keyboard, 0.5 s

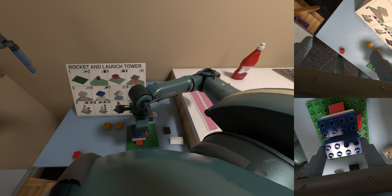R -21 426 218, 0 100 0, -12 0 99, 62. L -445 169 274, -1 100 0, 87 1 50, 110. Base. Head -30 46. Camera 1310, 0 72 70, 100 0 0

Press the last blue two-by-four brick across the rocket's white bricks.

R> a6 f5 x11
